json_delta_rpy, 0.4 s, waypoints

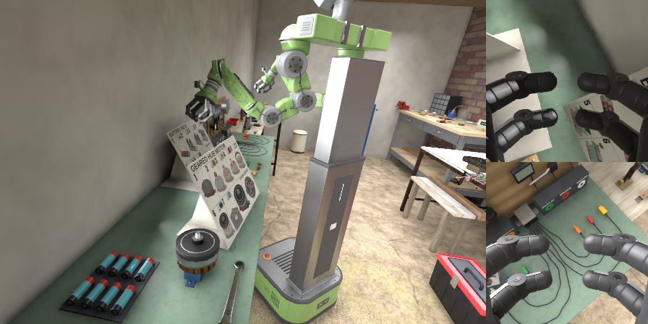R 666 -82 399, 61 11 -78, 19 -98 1, 27, tips 18 -21 131, 18 21 130, -18 21 131, -18 -22 131. L 155 620 335, -21 54 -81, 93 36 0, 16, tips 19 16 131, 18 -16 130, -18 -16 130, -18 16 130. Base. Camera -800 1028 564, 77 -53 -36, -54 -84 8

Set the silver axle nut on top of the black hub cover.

{"right": {"position": {"x": -1.1, "y": 0.9, "z": 0.6}, "thumb": {"thumb_x": 0.0, "thumb_y": -0.1, "thumb_z": 0.0}, "index": {"index_x": 0.0, "index_y": 0.1, "index_z": -0.1}, "middle": {"middle_x": 0.0, "middle_y": -0.5, "middle_z": -0.5}, "ring": {"ring_x": 0.0, "ring_y": 0.4, "ring_z": 0.2}}, "left": {"position": {"x": 77.3, "y": -60.6, "z": -21.1}, "rotation": {"roll": 0.3, "pitch": -0.2, "yaw": -14.0}, "grip": 0.03, "thumb": {"thumb_x": 0.0, "thumb_y": -2.7, "thumb_z": -2.3}, "index": {"index_x": 0.0, "index_y": 5.7, "index_z": -2.0}, "middle": {"middle_x": 0.0, "middle_y": 5.8, "middle_z": -2.0}, "ring": {"ring_x": 0.0, "ring_y": -5.5, "ring_z": -2.1}}}
